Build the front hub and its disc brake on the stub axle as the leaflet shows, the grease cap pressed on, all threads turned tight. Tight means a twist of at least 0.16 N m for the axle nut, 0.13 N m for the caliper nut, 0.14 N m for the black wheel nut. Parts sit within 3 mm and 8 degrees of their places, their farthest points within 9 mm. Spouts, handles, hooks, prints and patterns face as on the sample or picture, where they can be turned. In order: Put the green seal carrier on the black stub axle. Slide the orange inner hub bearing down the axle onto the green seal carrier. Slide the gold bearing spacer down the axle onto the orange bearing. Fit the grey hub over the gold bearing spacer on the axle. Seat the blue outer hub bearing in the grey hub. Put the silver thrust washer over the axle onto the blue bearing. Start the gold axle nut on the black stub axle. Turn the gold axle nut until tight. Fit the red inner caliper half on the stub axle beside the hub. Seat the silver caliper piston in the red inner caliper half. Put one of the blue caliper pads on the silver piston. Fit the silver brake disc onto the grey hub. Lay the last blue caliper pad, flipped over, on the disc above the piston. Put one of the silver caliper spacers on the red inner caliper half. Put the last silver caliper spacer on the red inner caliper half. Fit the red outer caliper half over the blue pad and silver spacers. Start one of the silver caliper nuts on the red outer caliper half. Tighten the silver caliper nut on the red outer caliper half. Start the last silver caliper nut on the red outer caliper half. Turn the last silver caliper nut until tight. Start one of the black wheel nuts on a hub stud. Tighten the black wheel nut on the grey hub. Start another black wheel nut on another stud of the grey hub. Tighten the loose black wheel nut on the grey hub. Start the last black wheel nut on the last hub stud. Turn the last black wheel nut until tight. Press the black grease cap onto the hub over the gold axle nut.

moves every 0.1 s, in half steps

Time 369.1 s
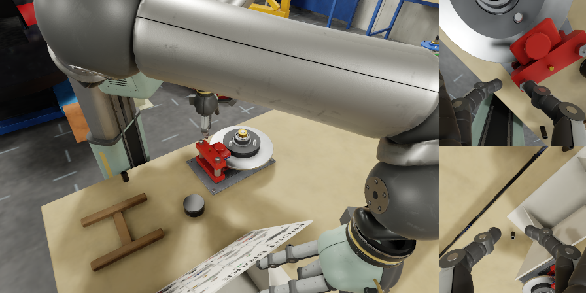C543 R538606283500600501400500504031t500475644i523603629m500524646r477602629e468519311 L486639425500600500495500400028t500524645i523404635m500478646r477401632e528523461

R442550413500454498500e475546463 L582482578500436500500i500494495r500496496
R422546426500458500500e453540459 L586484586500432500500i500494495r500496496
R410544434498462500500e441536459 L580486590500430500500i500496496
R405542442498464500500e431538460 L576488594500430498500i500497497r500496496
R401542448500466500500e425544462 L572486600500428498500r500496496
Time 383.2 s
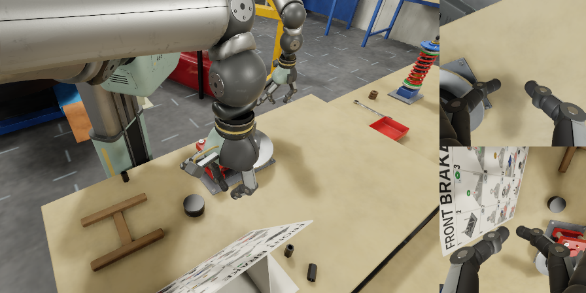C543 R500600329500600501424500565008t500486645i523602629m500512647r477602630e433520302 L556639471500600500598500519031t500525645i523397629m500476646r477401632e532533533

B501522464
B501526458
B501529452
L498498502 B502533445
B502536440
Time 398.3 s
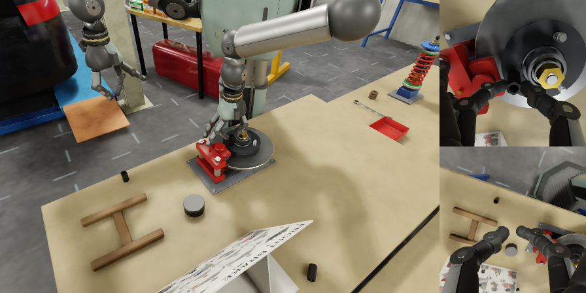C543 R417600415500600500553500585008t500486645i523602629m500512647r477602630e382520479 L505644422500600500598500520013t500518644i523417643m500487646r477412641e564540396

L502500502500614498500
L502500502502618498500
L502498502502618498500e492476506
L502498502500618500500
L502500502500618500500i500502501e490474508
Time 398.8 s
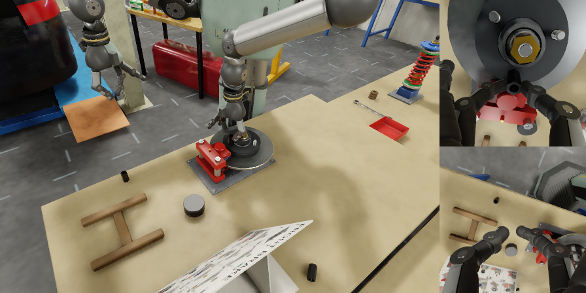C543 R417600415500600500553500585008t500486645i523602629m500512647r477602630e382520479 L505644422500600500563500422013t500518644i523419644m500487646r477411640e562534397

L502500500502618498500
L502498500502620498500
L502500500500618500500e488474510
L502500502500618500500
L502498502500618500500
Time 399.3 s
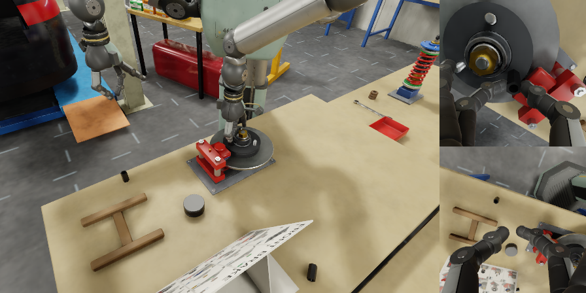C543 R417600415500600500553500585008t500486645i523602629m500512647r477602630e382520479 L505644422500600500458500409013t500518644i523421645m500487646r477411640e559527400

L502500502502618498500e486476512
L500500502502620498500
L500500502502618500500e484474514
L502500502502618500500
L502500504500618500500
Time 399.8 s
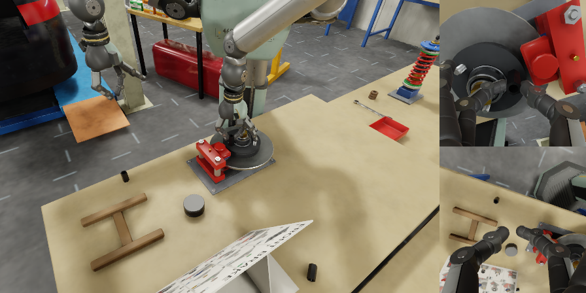C543 R417600415500600500553500585008t500486645i523602629m500512647r477602630e381520479 L505644422500600500400500498013t500518644i523421645m500486646r477411640e555520404

L502500504500620500500e482478516
L502500502502618498500
L502500504502620498500
L504500504502618500500e480478518
L504500504502614500500t500491497m500513495
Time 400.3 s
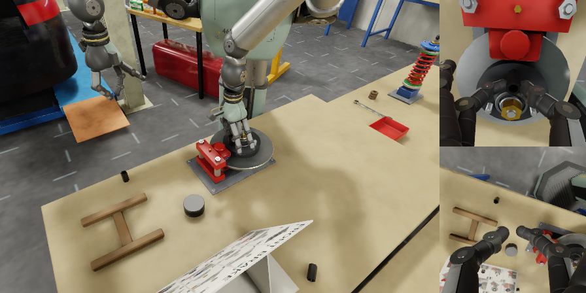C543 R417600415500600500553500585008t500486645i523602629m500512647r477602630e382520479 L505644422500600500453500588013t500518644i523421645m500486646r477411640e550513409

L504500504502582500500t500497499m500505498e494496504
L504500502500548500500t500501500m500501500e510514490
L504500502500522500500m500500499
Lt500501500m500500499
Lt500501500m500499500
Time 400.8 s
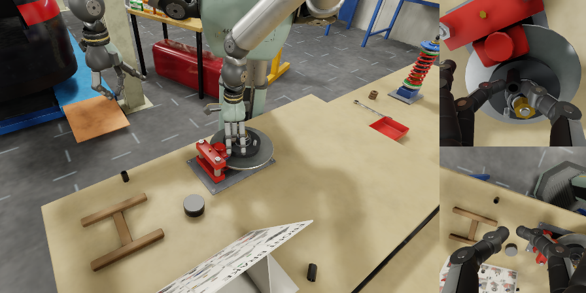C543 R417600415500600500553500585008t500486645i523602629m500512647r477602630e382520479 L505644422500600500484500599017t500519644i523421645m500484646r477411640e550514409

Lt500503500m500498500
Lt500504500m500497500
Lt500503500
L502498502500492500500i500492496m500497500r500495497
L502492502500452500500i500486492m500497500r500494496
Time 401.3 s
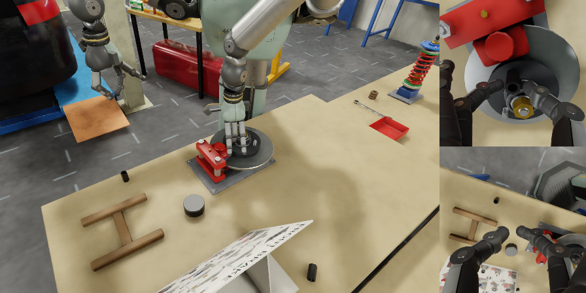C543 R417600416500600500553500585008t500486645i523602629m500512647r477602630e382520479 L505644422500600500477500597024t500523644i523417643m500480646r477410639e550514408

L504486502498410502500i500486492m500497501
L504484502498388502500t500501501i500489492r500491493
L502486502498384502500i500491493r500491493
L502490502498384500500i500492493r500495495e514516488
L502496504500384500500i500494495r500496496e512518488
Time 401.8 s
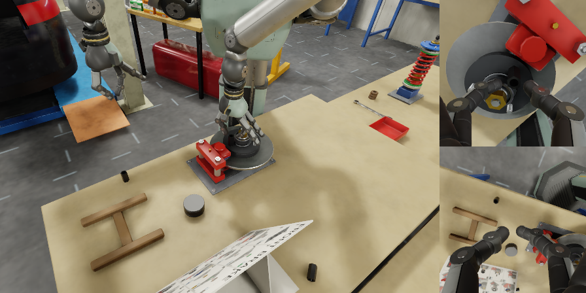C543 R417600415500600500553500585008t500486645i523602629m500512647r477602630e382520479 L505641422500600500404500530028t500524645i523400632m500478647r477402633e556517405

L500498504498386502500r500496496
L500498502498386502500i500498498r500498498
L502500502498386502500r500498498
L502500502498386500500e508522488
L502498502498386500500r500497498
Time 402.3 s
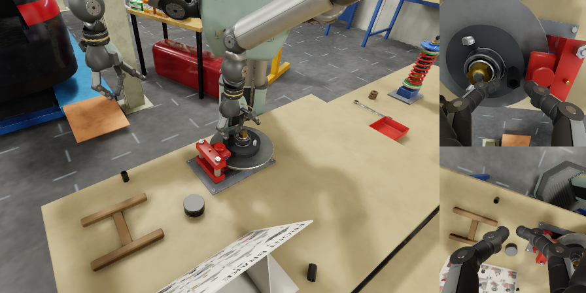C543 R417600415500600500553500585008t500486645i523602629m500512647r477602630e382520479 L505641422500600500428500430028t500524645i523398629m500478647r477403634e559524401

L500498504498384502500
L500500502498384502500r500496497e510524490
L502498502500386502500r500496496
L502498502500384502500
L502498502498384502500r500497497e504522494
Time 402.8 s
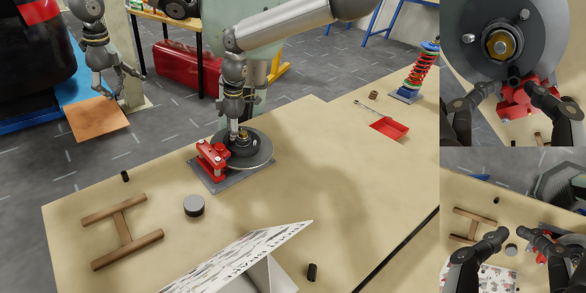C543 R417600415500600500553500585008t500486645i523602629m500512647r477602630e382520479 L505641422500600500528500404028t500524645i523398629m500478647r477401632e563531398

L502500502498386500500r500498498
L500498502498386500500
L500498502500384502500e508522494
L502500500498384502500
L504506500498384502500r500497498
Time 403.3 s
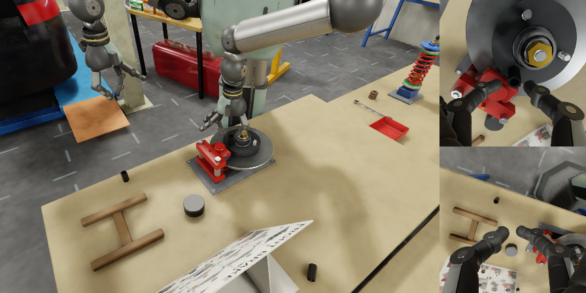C543 R417600416500600500553500585008t500486645i523602629m500512647r477602630e381520479 L505641422500600500598500479028t500524645i523398629m500478647r477402633e564536396

L502510502500386502500
L502512502500384502500r500496496e502528496
L502512502498390500500t500498500m500502500r500497497
L502508502498420500500t500494500m500506500
L502502502500452502500
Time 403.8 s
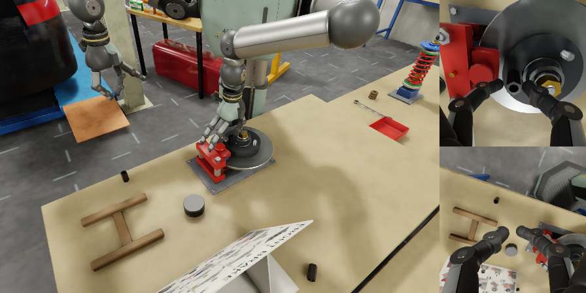C543 R417600415500600500553500585008t500486645i523602629m500512647r477602630e382520479 L505644422500600500576500564022t500521645i523398629m500481647r477398629e565544395

L502500502500478502500t500494500m500506500
Lt500499499m500502499
Lt500495498i500502502m500507497r500502502
Lt500491496i500504504m500513494r500506505
L502498502500508500500t500488495i500506505m500517492
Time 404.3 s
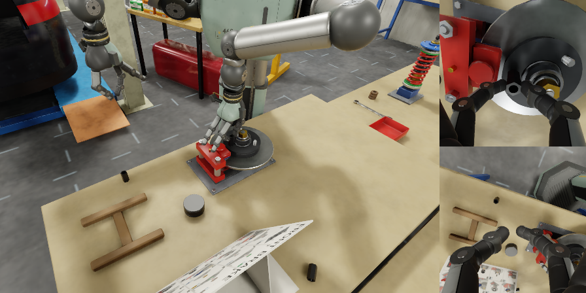C543 R417600415500600500553500585008t500486645i523602629m500512647r477602630e382520479 L505645422500600500573500568014t500518644i523400631m500486645r477401632e566545395

L502498502500548500500i500506505m500516493r500506505
L504498502500592500500t500488495i500506505m500516493r500506505e494478504
L504496502500614498500t500488496i500506505r500507505
L504498502500618498500i500507505r500507505
L502498500500616500500r500507504e496480504
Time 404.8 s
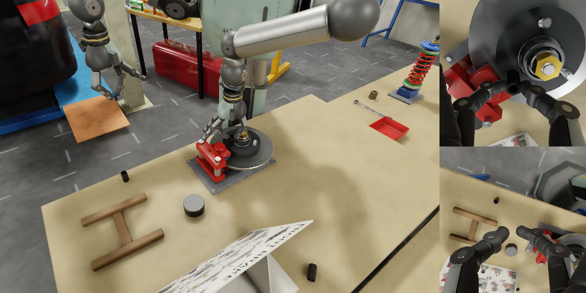C543 R417600416500600500553500585008t500486645i523602629m500512647r477602630e381520479 L505645422500600500599500486014t500517644i523409639m500486645r477410639e564540396

L504498500502616500500r500507504
L502498500502616498500i500504502r500506503e490474506
L502498500500616498500i500504502r500506503
L502498500500618500500i500504502r500505503
L502498502500616500500i500505502r500505502e492474508
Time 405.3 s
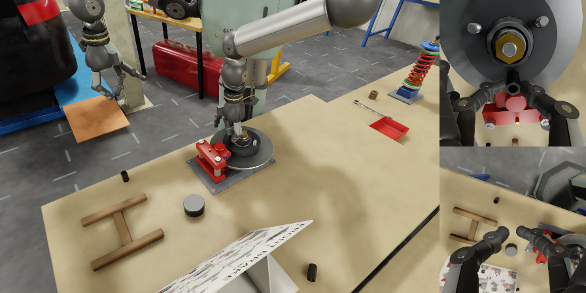C543 R417600416500600500553500585008t500486645i523602629m500512647r477602630e382520479 L505645422500600500544500410013t500517644i523415642m500486645r477418644e562534397

L502498502500616498500
L502498502502616498500i500505502
L502498502502616498500e490478508
L502498502502616500500
L502498502502616500500e486472512
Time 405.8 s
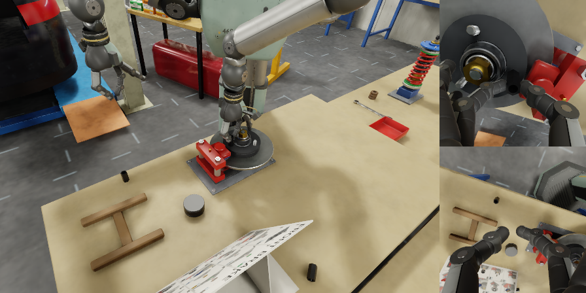C543 R417600415500600500553500585008t500486645i523602629m500512647r477602630e382520479 L505645422500600500432500427013t500517644i523421644m500486645r477422645e559528400

L502498502500616500500
L504498502500616500500
L504498502502616498500e486476514
L504500504502616498500
L504498504500616498500
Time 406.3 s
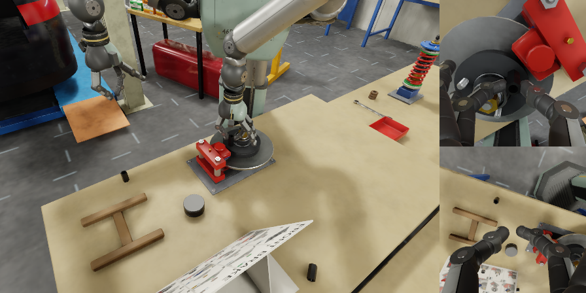C543 R417600415501600500553500585008t500486645i523602629m500512647r477602630e382520479 L505645422500600500403500526013t500517644i523421644m500486645r477422645e555521403

L504498502502616500500e484478514
L506500502502616498500
L506500502500616498500
L506500502500610498500t500491497i500501501m500512496e480478518
L506498502502580500500t500497499i500501500m500504499
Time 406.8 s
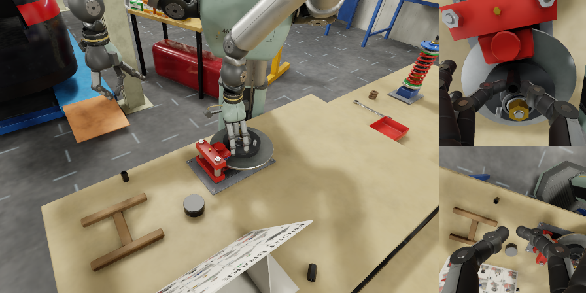C543 R417600416501600500553500585008t500486645i523602629m500512647r477602630e382520479 L504645422500600500474500596014t500517645i523421645m500485646r477422645e550514408

L506498502502548500500t500501500i500500499m500499500
L506500500500522500500i500499500
Lt500501500i500499500
Lt500501500m500500499
Lt500503500m500497500
Lt500504500m500496500
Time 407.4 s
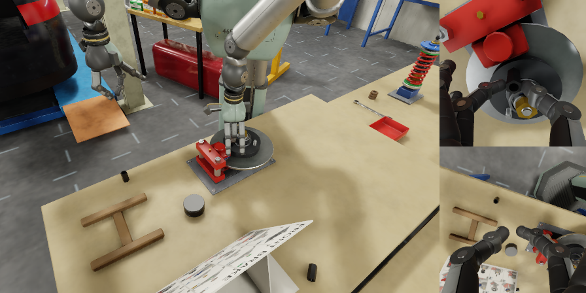C543 R417600415500600500553500585008t500486645i523602629m500512647r477602630e382520479 L505645422500600500488500599019t500520645i523421644m500484645r477422645e550513409

Lm500497500
L502498502500492500500i500493497m500498500r500493497
L502492504500452500500i500486492m500498501r500485492
L502486504498408502500i500485491m500498501r500484490
L504484502498388502500i500487491m500498501r500487491e520508490
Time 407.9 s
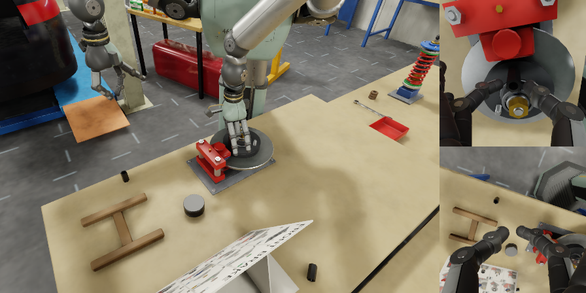C543 R417600416501600500553500585008t500486645i523602629m500512647r477602630e382520479 L505643422500600500455500589026t500523645i523409638m500480646r477410638e552514407

L504484502498384502500i500489492r500489492
L502490502498384500500
L500496504500384500500i500496496r500495496
L500498502500384502500i500498498
L502500502498384502500e512522488
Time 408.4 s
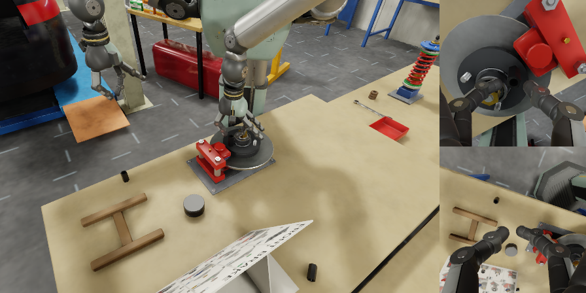C543 R417600416501600500553500585008t500486645i523602629m500512647r477602630e382520479 L505641422500600500400500501027t500524645i523400632m500479647r477398630e558519403

L502500502498386502500
L502498504498386500500i500496496
L500498504498384500500
L500498502498384502500e508522490
L500498502498382502500
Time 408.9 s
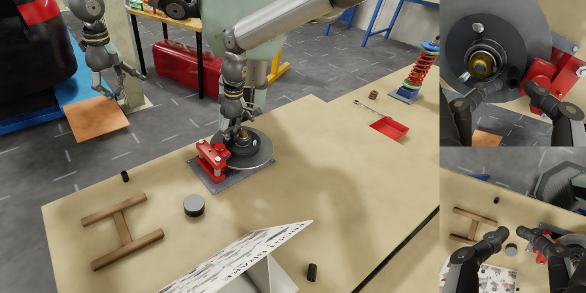C543 R417600415500600500553500585008t500486645i523602629m500512647r477602630e382520479 L505641422500600500452500412027t500524645i523400631m500479647r477398629e560525400

L502500502498382502500
L502500502498384502500e506524492
L502498502500386502500
L500498502500384502500
L502498502500384500500e508524492
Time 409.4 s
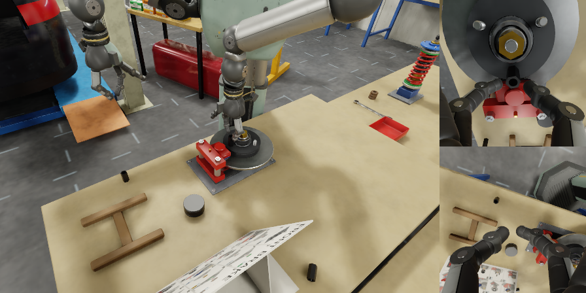C543 R417600416500600500553500585008t500486645i523602629m500512647r477602630e382520479 L505641422500600500556500417027t500524645i523400631m500479647r477398629e563532398

L502498500498384500500
L502500502498384502500e508520494
L502506502498382502500
L502510502500384502500
L502512500500384502500e506530494
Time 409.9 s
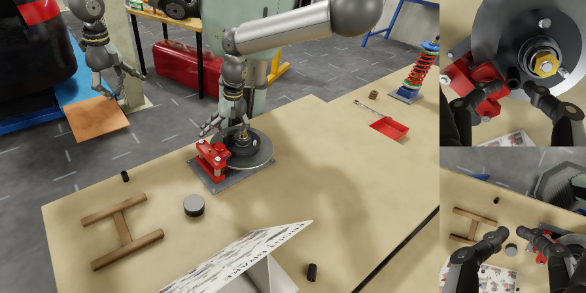C543 R417600416501600500553500585008t500486645i523602629m500512647r477602630e382520479 L505643422500600500599500512027t500524645i523400631m500479647r477398629e565539396

L502512500498390500500t500498500i500498498m500502500
L502508502498420500500t500495500m500505500
L502502504500454502500m500505500
L502498502500480502500t500495500i500497497m500505500
L502498502500494500500t500495500m500504500
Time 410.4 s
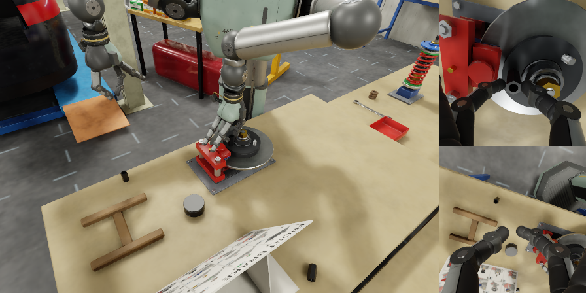C543 R417600416500600500553500585008t500486645i523602629m500512647r477602630e382520479 L505645422500600500573500568018t500519645i523401632m500483647r477398629e566544395

Lt500497499i500497497m500505498
Lt500493497i500499499m500511495r500504504
L502500502500508500500t500489495i500502502m500518492r500506505
L502500502500548500500t500488495i500505504r500506505
L502498504500592500500t500488495i500506504m500518492r500506505e492480504
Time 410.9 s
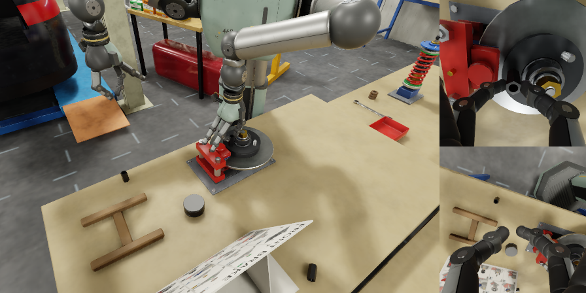C543 R417600415500600500553500585008t500486645i523602629m500512647r477602630e382520479 L505645422500600500582500557014t500517644i523404635m500486646r477403634e565543395

L504498504500612500500i500506504r500506505
L502498504500616498500i500505504m500518493r500507505
L504498502500618498500i500507504e490474506
L504498502502616498500
L504498502502618498500i500504502r500504502
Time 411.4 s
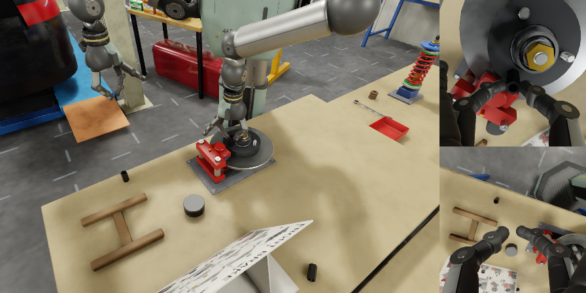C543 R417600416500600500553500585008t500486645i523602629m500512647r477602630e382520479 L505645422500600500590500456013t500517644i523415642m500486646r477411640e563537397

L504498502502618500500i500504502r500504502e490478508
L504500502502616500500i500504502r500504502
L504498502500616498500i500504502r500505503e488474508
L504498502500616498500
L504500502500616498500i500503501r500504502e488476508
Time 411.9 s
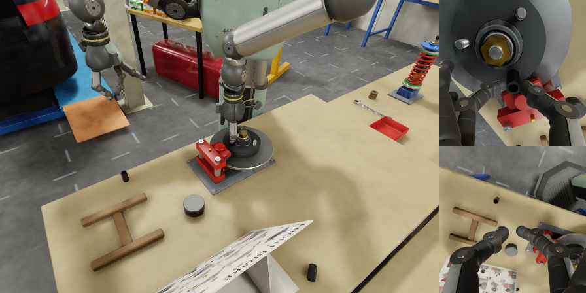C543 R417600416500600500553500585008t500486645i523602629m500512647r477602630e382520479 L505645422500600500502500400013t500517644i523419644m500486646r477417643e560531399

L504500502502616500500
L504498502502616500500e488472512
L504500502500616500500
L504500502500616498500i500501500r500501500
L504500502500616498500e484476512
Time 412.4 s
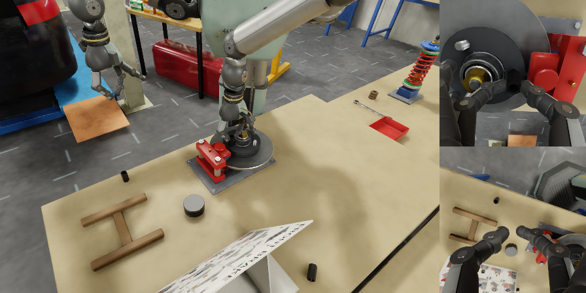C543 R417600416500600500553500585008t500486645i523602629m500512647r477602630e382520479 L505645422500600500412500452013t500518644i523422645m500487646r477420644e557524402

L504500502502616500500m500517493r500502501
L504500500502616500500
L504500502502616498500e480476516
L504500502500616498500
L504500502500616500500
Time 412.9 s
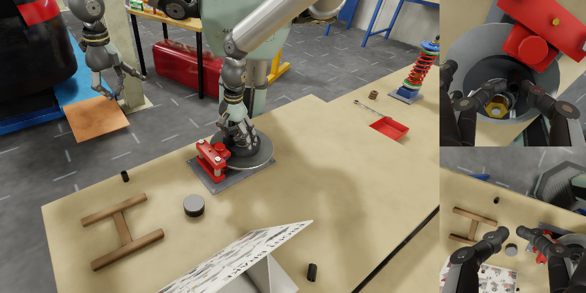C543 R417600415500600500553500585008t500486645i523602629m500512647r477602630e382520479 L505645422500600500417500556013t500518644i523423645m500487646r477422645e552517406

L504500502502616500500e482478516
L504500502502610498500t500490497m500513495
L504500502500580498500t500497499m500504498
L506500502500548500500t500501500m500499500
L506500502500522500500
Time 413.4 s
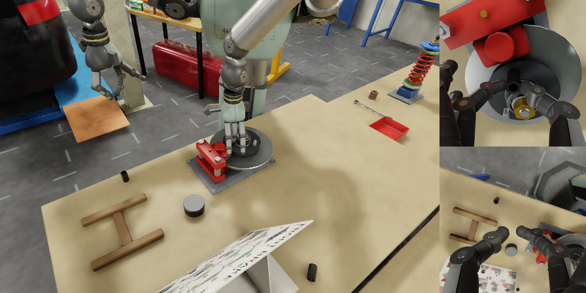C543 R417600416501600500553500585008t500486645i523602629m500512647r477602630e382520479 L505645422500600500486500599016t500518645i523423645m500485646r477422645e549512410

Lt500501500
Lt500501500m500499500
Lt500503500i500497499m500496500r500497498
Lt500505500i500490495m500494500r500490495
Lt500505500i500486492r500486492
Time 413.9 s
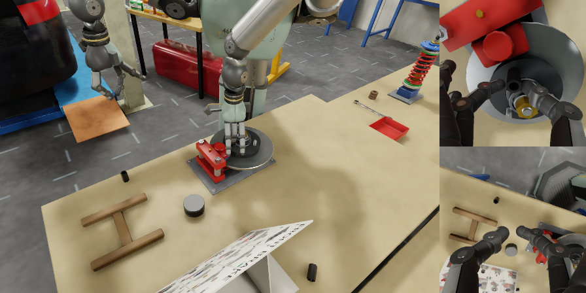C543 R417600415500600500553500585008t500486645i523602629m500512647r477602630e382520479 L505645422500600500488500599023t500522645i523419644m500481646r477419644e549512410

L502498502500492500500t500503500i500486492r500486492
L502492502500452502500t500500501i500488493r500487491
L502486502500408502500t500499500i500491494m500499500r500490492e520508490
L504484502498388502500i500492494
L502486502498384500500r500496496
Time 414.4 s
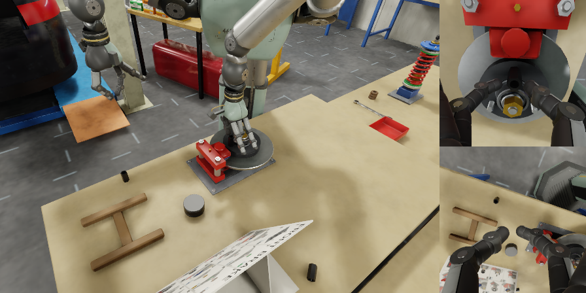C543 R417600415500600500553500585008t500486645i523602629m500512647r477602630e382520479 L505643422500600500437500578028t500524645i523402633m500478646r477402633e552514408

L502490504498384500500r500497498
L502496504498384502500i500497497e516520486
L502498502498384502500r500496496
L502500502498384502500i500497498r500497497
L500500502498384502500i500496497
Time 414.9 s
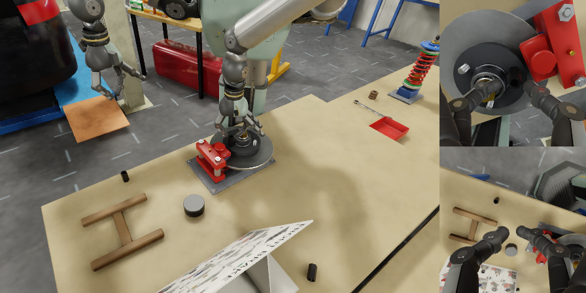C543 R417600416500600500553500585008t500486645i523602629m500512647r477602630e382520479 L505642422500600500402500480028t500524645i523400631m500478646r477399631e557519403

L500498502500384502500i500498498e512522488
L502498502500384502500r500499499
L502498504498384500500
L500498504498382500500i500498498e506524490
L500498502498384502500
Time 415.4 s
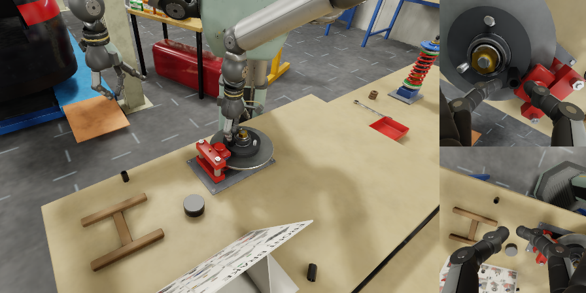C543 R417600415500600500553500585008t500486645i523602629m500512647r477602630e382520479 L505641422500600500473500404028t500524645i523400631m500478646r477398629e560526400

L500500502498384502500
L502500502498384502500e506522492
L502500500500382500500
L502498502500384502500
L502498502498384502500e506524494
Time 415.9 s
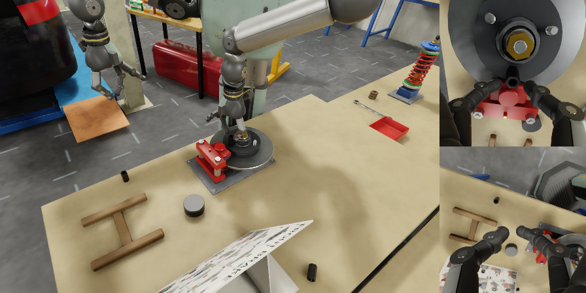C543 R417600415500600500553500585008t500486645i523602629m500512647r477602630e382520479 L505642422500600500573500432028t500524645i523400631m500478646r477397629e563533397

L502500502498386500500
L500504502500384502500
L502510500498384502500e508530492
L504514500498384502500e500528496
L502514502498388502500t500498500i500498498m500501500
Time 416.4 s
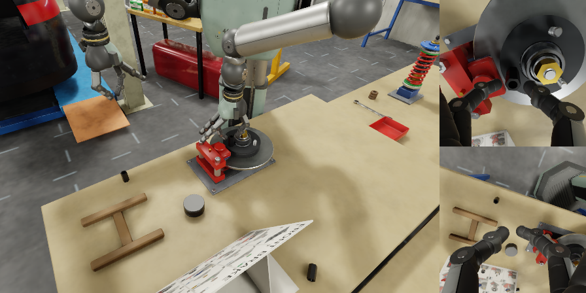C543 R417600415500600500553500585008t500486645i523602629m500512647r477602630e382520479 L505644422500600500594500533028t500524645i523400631m500478646r477397629e565540396

L502506502500418500500t500495500m500505500
L502500502500454500500
L502498502500480502500t500495500m500505500
L502500504500494500500t500495500m500505500
Lt500498499m500503499r500501501
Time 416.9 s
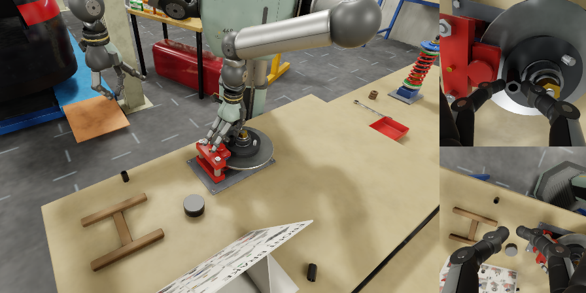C543 R417600416500600500553500585008t500486645i523602629m500512647r477602630e381520479 L505645422500600500573500569017t500518645i523400632m500484647r477397629e565543395

Lt500495498i500499499m500509497r500504503
L502498502500508500500t500489495i500502502m500517492r500506505
L502498502500542500500t500482492i500504503m500526487r500506505
L502498502500580500500t500479490i500506504m500530483r500506505e498482502
L502498502500600500500t500478490i500506505m500531483r500506505
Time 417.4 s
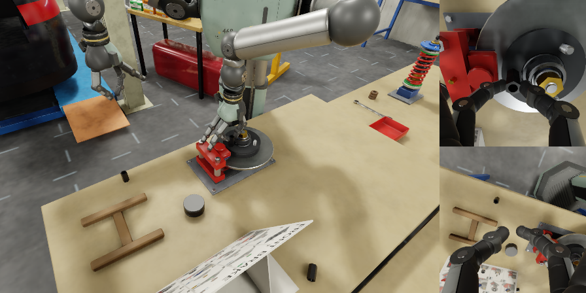C543 R417600415500600500553500585008t500486645i523602629m500512647r477602630e382520479 L505645422500600500590500544013t500517644i523405636m500486645r477404634e564542395

L502498502500602500500i500507504r500507505e494476504
L502498502502602500500i500507504r500507504
L502498502502602498500t500479490i500507504r500507504
L502498502500602498500i500507504r500507504e490478506
L502498502500602500500i500507504r500507504
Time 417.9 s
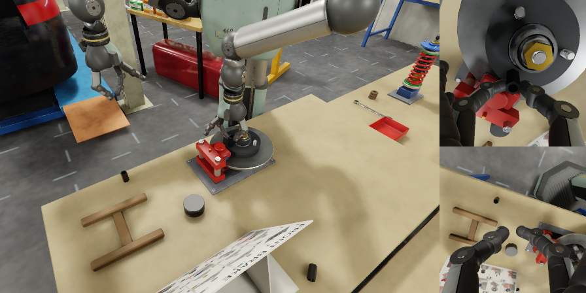C543 R417600415500600500553500585008t500486645i523602629m500512647r477602630e381520479 L505645422500600500587500451012t500516644i523415642m500486645r477414641e562536397

L502498502500602500500i500506503r500507504e494476506
L502498502502602498500
L504498502500602498500
L504498502500602500500e492476508
L504498502500602500500
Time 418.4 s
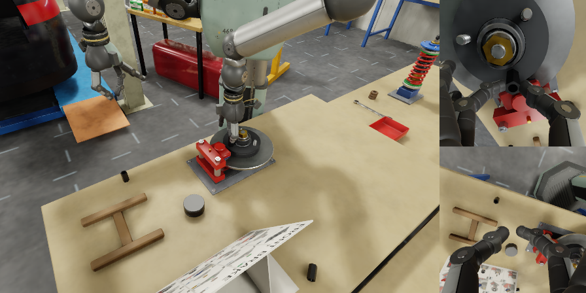C543 R417600415500600500553500585008t500486645i523602629m500512647r477602630e382520479 L505645422500600500511500401012t500516644i523421645m500486645r477421645e560530399

L504498502502602498500
L504498502502604498500i500502501r500501500e486478510
L504498502500604498500
L504498502500602500500
L504498502500602500500e488478512
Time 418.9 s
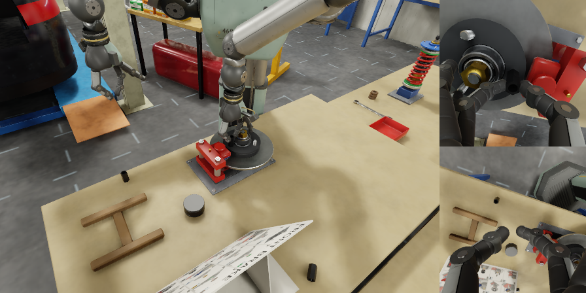C543 R417600416500600500553500585008t500486645i523602629m500512647r477602630e382520479 L505645422500600500425500434012t500516644i523422645m500486645r477422645e557524401

L504498502502602500500
L504498502502598498500
L506500500500578498500
L508498498500558500500e494486508
L508498498500548500500e494486508
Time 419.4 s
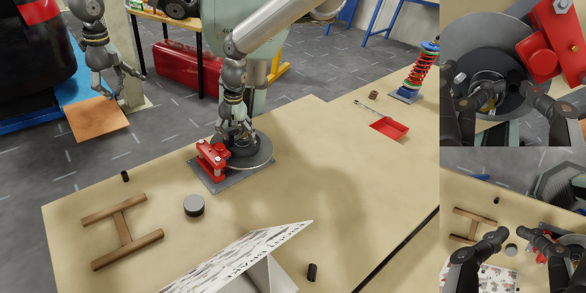C543 R417600416501600500553500585008t500486645i523602629m500512647r477602630e382520479 L505645422500600500400500507012t500517644i523422645m500486645r477422645e554519404

L508500498500546500500
L508498498500546500500
L508498500500546498500
L506500500500546498500
L506498500500544498500
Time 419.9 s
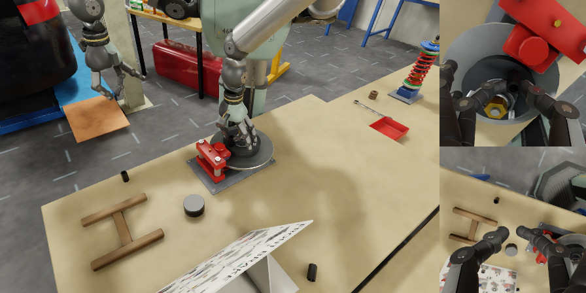C543 R417600415500600500553500585008t500486645i523602629m500512647r477602630e382519479 L505645422500600500413500549012t500517644i523422645m500487645r477422645e553517406

L508498500500528500500
hold
hold
Lt500483493m500523489
L508496500t500494498m500508497
Lt500501500m500499500
